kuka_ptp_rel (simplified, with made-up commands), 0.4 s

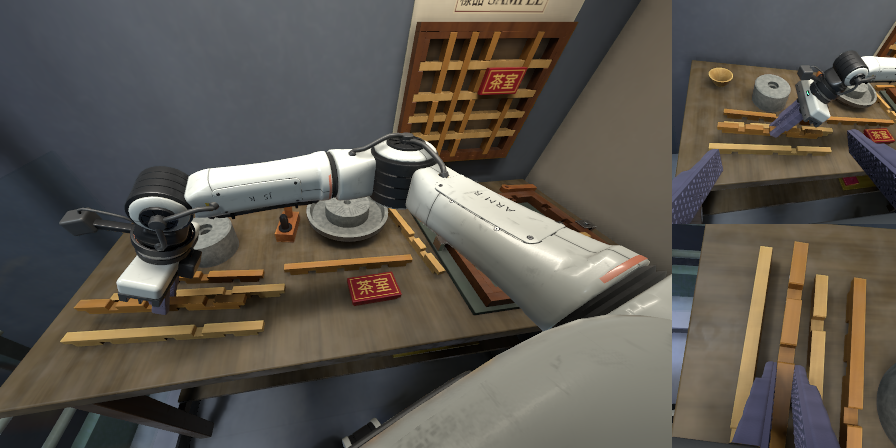R joints 89 3 -90 84 -98 64 15, 476 160 857, 18 41 -89, 92 -40 0, 16. L joints -15 66 88 129 -52 101 27, 274 334 1132, 64 -54 -55, -39 -84 38, 128. Torso joints 270. Base. Head -26 42. Camera 145 -36 1246, 67 -32 -67, -43 -90 0

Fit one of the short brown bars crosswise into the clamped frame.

R: PTP_REL {A1 4.05, A2 14.67, A3 1.70, A4 18.69, A5 -1.50, A6 4.05, A7 13.36}
R: GRIP(0.0)
L: PTP_REL {A1 0.00, A2 -0.07, A3 -0.01, A4 -0.05, A5 -0.01, A6 0.05, A7 -0.08}
